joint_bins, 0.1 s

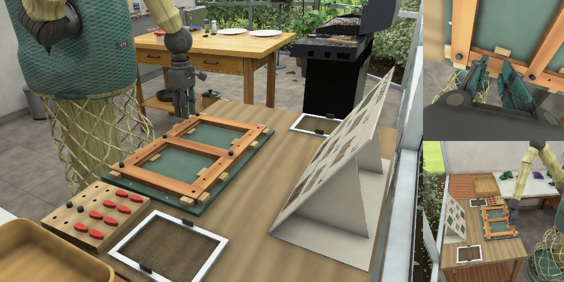R joints 141 7 15 126 -42 -22 49, 580 -141 82, 0 -1 -100, -2 -100 1, 28. Torso joints 681. Base. Camera 1162 -936 493, -46 75 -48, 87 49 -5

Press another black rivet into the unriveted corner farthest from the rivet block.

130 136 120 128 125 127 120 65 128 128 128 128
